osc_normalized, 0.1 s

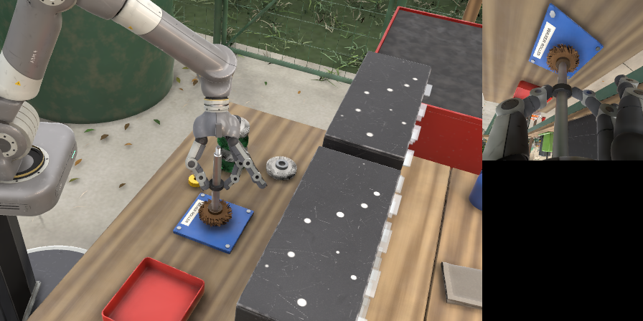R 552 -25 146, 6 -45 -89, 99 12 1, 31, tips 0 -29 175, 30 102 173, 0 25 177, -30 107 171. Camera 562 -985 1012, 4 77 -64, 100 1 7

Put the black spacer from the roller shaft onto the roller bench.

[-0.001, 0.003, 0.101, 0.000, 0.000, 0.000, 0.79, 0.000, 0.000, 0.000, 0.000, 0.000, 0.000, 0.000, 0.000, 0.000, 0.000, 0.000, 0.000]
